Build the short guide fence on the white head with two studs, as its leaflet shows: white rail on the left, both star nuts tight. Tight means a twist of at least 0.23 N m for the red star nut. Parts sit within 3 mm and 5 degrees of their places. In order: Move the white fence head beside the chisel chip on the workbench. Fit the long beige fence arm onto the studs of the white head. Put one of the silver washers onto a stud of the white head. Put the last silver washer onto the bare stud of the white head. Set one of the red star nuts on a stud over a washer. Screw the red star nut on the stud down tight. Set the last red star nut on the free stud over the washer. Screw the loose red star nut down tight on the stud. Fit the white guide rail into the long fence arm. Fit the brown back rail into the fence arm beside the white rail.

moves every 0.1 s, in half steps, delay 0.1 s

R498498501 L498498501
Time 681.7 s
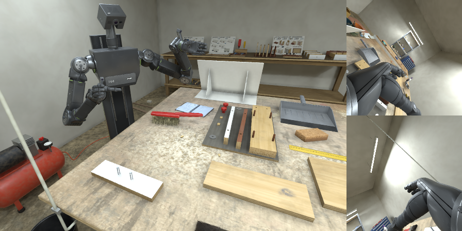C526 R437551423594484469466462414081t513490603i518589604m503590605r489590602l476588586e349613480 L528517489501490401401487501081t513510603i518411604m503411605r489410602l476412586e520578576

B503496498
B511487494
B521476489
B529466485
B533460483
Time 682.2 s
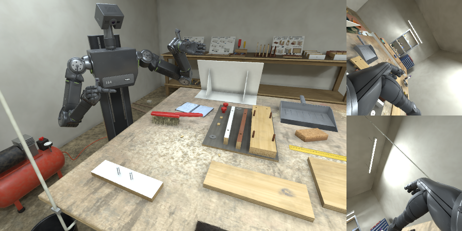C526 R431551414593484467463461415081t513490603i518589604m503590605r489590602l476588586e346613474 L524517478498490401401487503081t513510603i518411604m503411605r489410602l476412586e518578567

B534458482
R498498505 B532461483
B527468485
B518478490
B508490496
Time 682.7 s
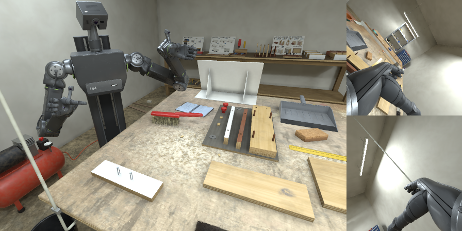C526 R413552385591484461458462417081t513490603i518589604m503590605r489590602l476588586e332613452 L510517443492490401401487509081t513510603i518411604m503411605r489410602l476412586e510578534

hold
hold
hold
hold
hold
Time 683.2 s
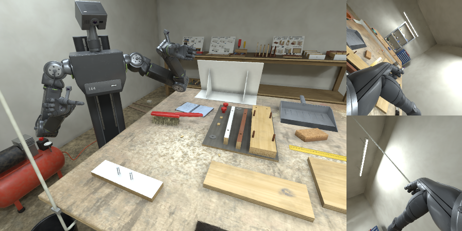C526 R413551385591484461458462418081t513490603i518589604m503590605r489590602l476588586e330613450 L509517443492490401401487509081t513510603i518411604m503411605r489410602l476412586e509578530

L496498502
hold
hold
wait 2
Lr500501500
Li501500500r500515501l500505502
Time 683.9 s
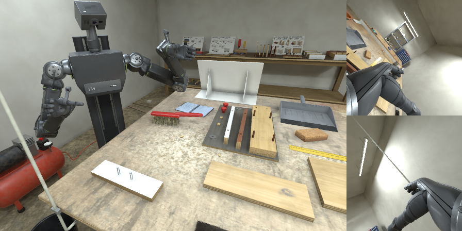C526 R413551385591484461458462418081t513490603i518589604m503590605r489590602l476588586e330613450 L509517443492490401401487509081t513510603i518411604m503411605r489410602l476412586e509578530

Li502500500m501500500r500540492l503528506
Lm502500500r502552467l506550491
Lr502537454l505547466
Ll502525462
Ll501503475
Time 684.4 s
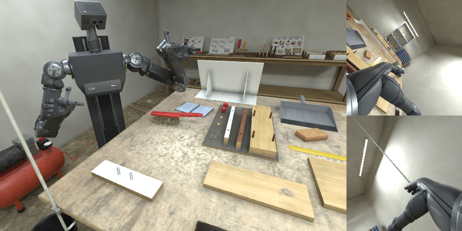C526 R413551385591484461458462418081t513490603i518589604m503590605r489590602l476588586e330613450 L509517443492490401401487509081t513510603i520411604m505411605r491467564l481468566e509578530

Ll500498493
Ll501500498
Rr500499500 Lr500499499l501500498
Ri501500500r500485501l500495502
Ri502500500m501500500r500459492l502472506
Rm502500500r502448467l506450491
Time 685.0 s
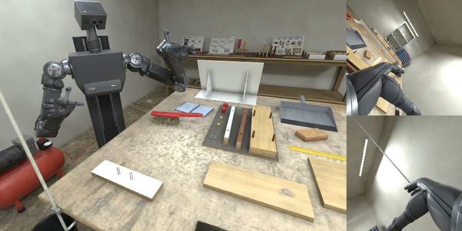C526 R413551385591484461458462418081t513490603i518589604m503590605r489579603l477583588e330613450 L509517443492490401401487509081t513511603i520411604m505411605r491466555l482467550e509578530

Rr502464458l506453466
Rr501487465l502476462
Rr501499484l501496477
Rl501502491
Rt500502501i500495501m500498500r500500498
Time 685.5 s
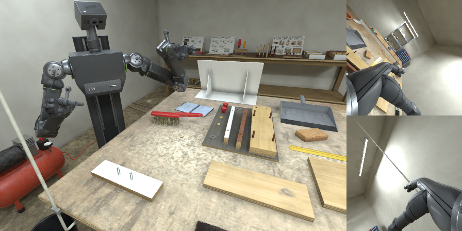C526 R413551385591484461458462418081t513489603i520589604m505590605r492534557l482532553e330613450 L509517443492490401401487509081t513511603i520411604m505411605r491466555l482467550e509578530

R496500500500500504500t500507501i500490501m500492500r500500499 L491508491503504492500e503492514
R493502499498500510500t500511501i500486501m500488500l500500499 L484518481507510483500e503490525
R490504498496500515500t500513501i500488500m500488500 L478530469514514473500
R487508495496500520500t500512500i500489500m500488500 L472536460517518467500
R486508494496500524500t500511500i500489500m500488500 L469538455518520464500
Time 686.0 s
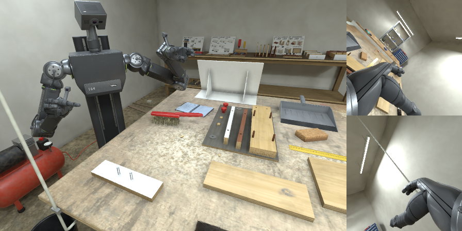C526 R412552384592490461461458418059t513502605i520573606m505576605r492534556l482533550e327611448 L507521439486496401401497514081t513511603i520411604m505411605r491466555l482467550e509576533

R486510494497500526500t500511500i500489500m500488500 L468540453518522464500
R484510495495500527500t500511500i500489500m500488500 L468542453520522463500
R485510496495500527500t500510500i500494500m500490500 L468542453520522463500
R484510495497500526500t500508500i500496500m500495500 L469540455519520462500
R486508494497500526500t500504500m500497500 L468540453519520462500
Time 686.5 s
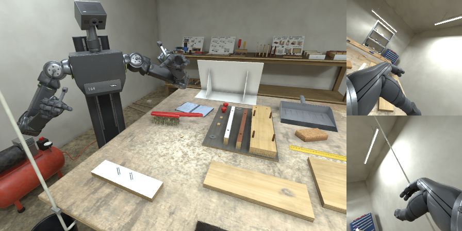C526 R409555383592506461469449419027t513519605i520558606m505558605r492534556l482533550e316604442 L500530429472516405407520531081t513511603i520411604m505411605r491466555l482467550e510575534

R487508495495500527500t500503499i500497499m500497499 L468540453519522462500
R487510495495500527500t500501500i500499500m500499500e456452475 L468540453518522464500
R487510495495500527500t500501500e457450476 L468540453518522464500
R486510494497500526500e460450477 L468540453519522462500
R486508494495500527500e465452479 L467540451519520462500
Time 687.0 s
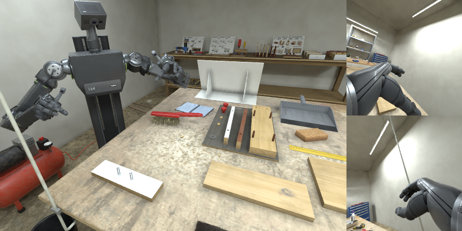C526 R406558381589523461480442421021t513522605i520556606m505556605r492534556l482533550e307594437 L493540418465537414421538548081t513511603i520411604m505411605r491466555l482467550e511572529

R487510495495500527500e469452482 L465542452519520462500
R487510495495500527500e470452484 L465540452519522462500
R487510495497500526500 L465540452520522463500
R487510495497500526500 L465540452518522464500
R487510495495500527500 L465540452518520464500
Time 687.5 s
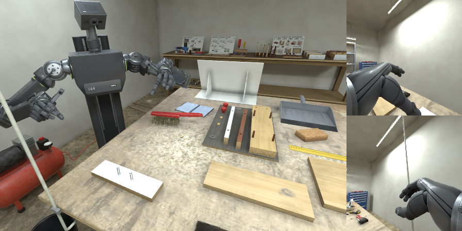C526 R403561380583539459492437423021t513523605i520556606m505556605r492534556l482533550e300584433 L486550408466558426443550565081t513511603i520411604m505411605r491466555l482467550e512570520

R487508495495500527500 L465540452519520462500
R487510495495500527500 L465540452519520462500
R487510495497500526500 L465540452519522462500
R487510495497500526500 L464540453517522463500
R488510495495500527500 L464540453517522463500
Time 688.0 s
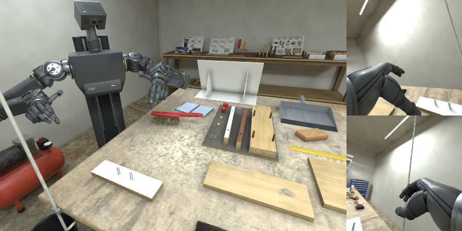C526 R400564378574553458504434425021t513523605i520556606m505556605r492534556l482533550e296575431 L479559397474576440468552579081t513511603i520411604m505411605r491466555l482467550e510567508

R488510495495500527500 L464540453517520463500
R488510495495500527500 L465540452520520463500e482474435
R487510497497500526500 L465540452519520462500
R487510497497500526500 L465542452519520462500
R489510496495500527500 L464542453517520463500
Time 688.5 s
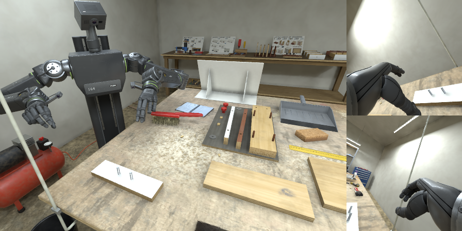C526 R397566377562565456517434427021t513523605i520556606m505556605r492534556l482533550e294569429 L472569387489588454495545589081t513511603i520411604m505411605r491466555l482467550e507563495

R488510495495500527500 L464542453518520464500
R488510495495500527500 L464542453518520464500
R489510496497500526500 L464542453517520463500
R489510496497500526500 L464542453517522463500
R489510496495500527500 L464542453517522463500
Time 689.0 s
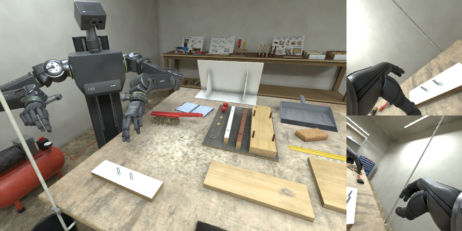C526 R395569375548575454529437428021t513523605i520556606m505556605r492534556l482533550e293565428 L465579377508594467520530593081t513511603i520411604m505411605r491466555l482467550e499559481

R489510496495500527500 L464544453517520463500
R492510497496500524500 L464544453517520463500
R492508497497500521500 L465542455518520464500e429472437
R495506498497500517500 L470534461514516469500
R496504500497500513500 L477526471510512475500
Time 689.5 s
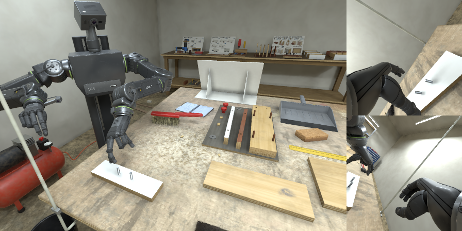C526 R392572374534581452540441430021t513523605i520556606m505556605r492534556l482533550e294564427 L458589367530593478540509591081t513511603i520411604m505411605r491466555l482467550e486555467

R499502503499500507500 L486516485506508486500
hold
hold
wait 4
R500496504 L500496504
L501496506
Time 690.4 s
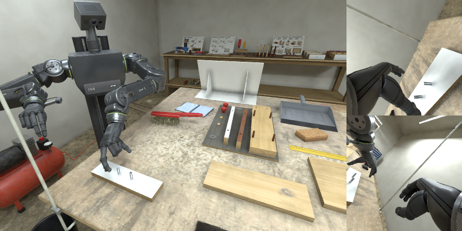C526 R392573374531582451543443430021t513523605i520556606m505556605r492534556l482533550e295564426 L455592363537591480545502589081t513511603i520411604m505411605r491466555l482467550e478553462

hold
hold
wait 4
L509524500499498498500
L516548497
L516570497499498498500
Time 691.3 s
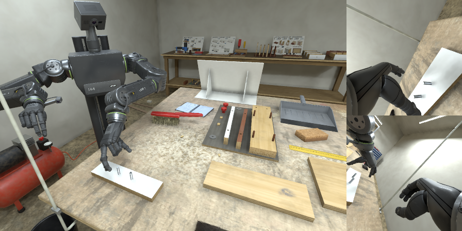C526 R391572374531582451543443430021t513523605i520556606m505556605r492534556l482533550e294564426 L456592364537591480544502590081t513511603i520411604m505411605r491466555l482467550e479553462

L511574499
L505568502
L502558504
L500546504
L499534503
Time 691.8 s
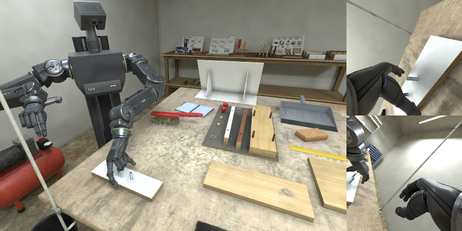C526 R391572374531582451543443430021t513523605i520556606m505556605r492534556l482533550e294564426 L458607363538590480544502590081t513511603i520411604m505411605r491466555l482467550e477561463

L499522503
hold
hold
hold
hold
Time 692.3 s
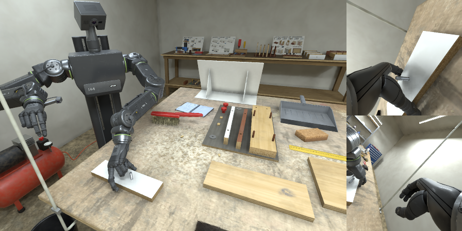C526 R391572374531582451543443430021t513523605i520556606m505556605r492534556l482533550e294564426 L458612363538590480544502590081t513511603i520411604m505411605r491466555l482467550e476563463

Lt500495501i500508501m500505500
hold
Lt500496501i500506500m500505500
Lt500494500i500505500m500505500
Li500506500m500505500
Lt500495500i500506500m500505500
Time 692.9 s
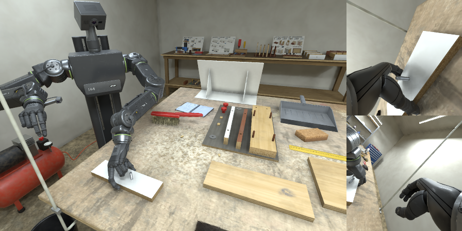C526 R391572374531582451543443430021t513523605i520556606m505556605r492534556l482533550e294564426 L458612363538590480544502590071t513503605i519420605m505418605r491466555l482467550e476563463

Li500501500m500505500
Lt500499500m500505500
Lt500491501i500506501m500503500
Lt501473499i500515500m500511499r500500498l500500498
Lt502456493i499523499m500519497
Lt503452490i499526498m500523496r500500498l501500498
Lt503453489i499527497r500500498l501500498
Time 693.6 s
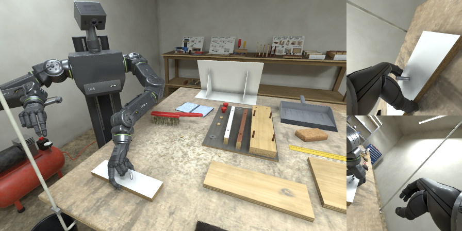C526 R391572374531582451543443430021t513523605i520556606m505556605r492534556l482533550e294564426 L458612363538590480544502590064t513499605i520423605m506422605r491466554l482467548e476563463

Lm499523496r500500498
Lr500500498l500500498
Lr500500498l500500498
hold
Lr500500498l500499498
L502496504
L502476504e503482496
L502452504r500499499l500499499
L508430512
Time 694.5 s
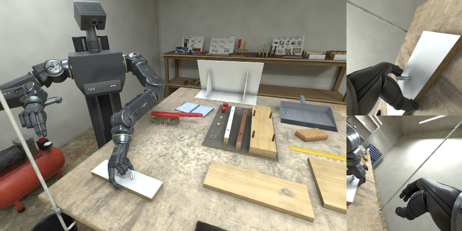C526 R391573374531582452543443430021t513523605i520556606m505556605r492534556l482533550e294564426 L458611363538590480544502590064t513499605i520423605m505422605r492466549l482466544e476563463

L517424525500502500500
L541440547500504500500
L561462570500508500500r500499499l500499499
L576480587500510500500
L584490595500512500500e592496588
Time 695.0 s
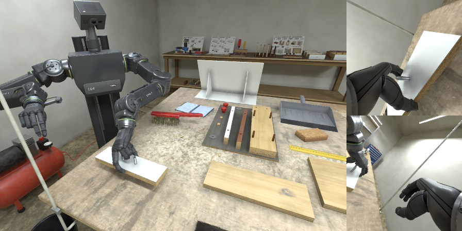C526 R391573374531582452543443430021t513523605i520556606m505556605r492534556l482533550e294563426 L463599369537590479546502589064t513499605i520423605m506422605r492465548l482465543e486557468

L585496596501512502500e584498595
L585498596501512502500e576492596
L585498596503512501500e566494599
L585498596503512501500e558494601
L585498596503512501500e550494602
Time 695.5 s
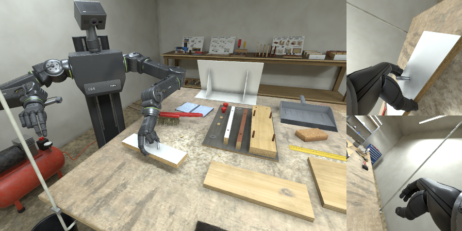C526 R392572374531582452543443430021t513523605i520556606m505556605r492534556l482533550e294563426 L481598388535590475553502585064t513499605i520423605m506422605r492465547l481465543e505556488

L585498596500512500500e543490601
L585498596500512500500
L581502592500510500500
L561518570501508502500
L538532546t504453489i497527497r500499499
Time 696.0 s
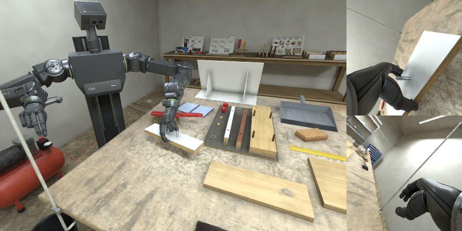C526 R392572374531582451543443430021t513523605i520556606m505556605r492534556l482533550e294563426 L499598408533590472560502580064t513499605i520423605m506422605r492465547l481465543e514554511

L518530522
hold
hold
hold
hold
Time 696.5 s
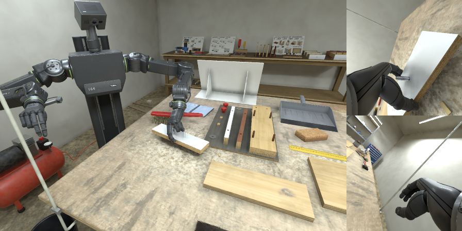C526 R392572374531582451543443430021t513523605i520556606m505556605r492534556l482533550e294563426 L504603414532591472562502578064t514499605i519423605m505423605r492464546l481464542e515556516

hold
hold
L497496499
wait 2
Lt501453489
hold
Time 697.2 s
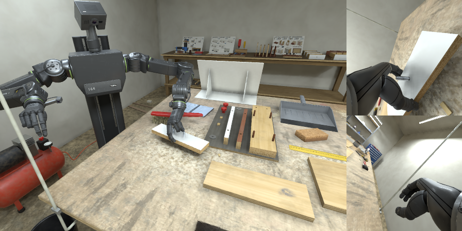C526 R392572374531582451543443430021t513523605i520556606m505556605r492534556l482533550e294563426 L504603414532591472562502578064t514499605i519423605m505423605r492464546l481464542e515556516

hold
hold
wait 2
L499516503501502497500
L499534503501504497500
L499542503501506497500
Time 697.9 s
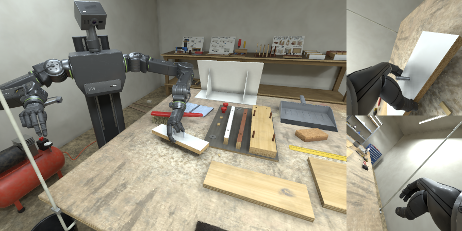C526 R392572374531582451543443430021t513523605i520556606m505556605r492534556l482533550e294563426 L504604414532590472563502578064t513499605i519423605m505423605r492464546l481464542e515556516

L499538503
L499528503
L499520503
L499512503
hold
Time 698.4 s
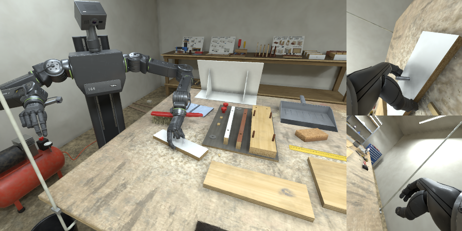C526 R392572374531582451543443430021t513523605i520556606m505556605r492534556l482533550e294563426 L504612414532590472564501577064t513499605i519423605m505423605r492464546l481464542e514559515

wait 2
Lt500475498i500514500m500512499
Lt501500500i500500501m500501500
Lt500501500i500499500m500499500
Lt500501500i500498500m500498500
Lt500501500i500498500m500498500
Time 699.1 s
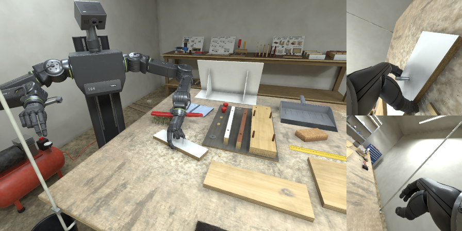C526 R392572374531582451543443430021t513523605i520556606m505556605r492534556l482533550e294563426 L504612414532590471564501577069t513502604i518421605m505420605r492464546l481464542e514559515

Lt500501500i500497500m500498500
Lt500507499i501491499m500493500r500501503l500501503
Lt500508499i502491499m500491500
Li502493499m501493500r500502506l501502505
Lr500501503l500501502
Ll501502503
Li500501500r500500502
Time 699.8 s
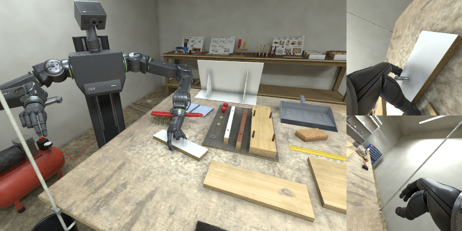C526 R392572374531582451543443430021t513523605i520556606m505556605r492534556l482533550e294563426 L504612414532590472564501577081t512511603i520410604m505411605r492466552l482467547e514559515

hold
Ll500500501
Lr500500502
hold
Li501497499l500499501
Li501496499
hold
